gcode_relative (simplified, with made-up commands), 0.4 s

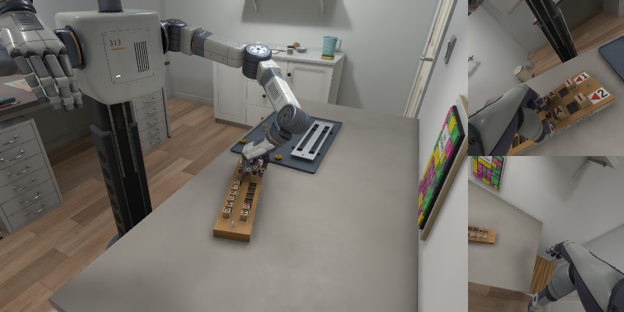R 469 -328 1261, 0 0 -100, 100 0 0, 96, tips 15 -12 123, 21 106 124, 4 106 125, -13 107 122, -28 104 102. L 559 127 919, 0 0 -100, 83 55 0, 15, tips 15 -25 124, 15 -68 126, 7 -44 69, -10 -41 61, -21 -39 56. Base. Camera 1046 -487 1434, -59 63 -50, 73 69 1

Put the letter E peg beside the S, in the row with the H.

T2 G91 G1 X-22.4 Y50.5 Z38.5 A-0.1 B0.3 C16.2 S15.4
T2 M100 (middle) -0.9 0.5 2.6
T2 M100 (ring) 0.1 -1.3 2.5
T2 M100 (little) -0.3 0.3 1.7
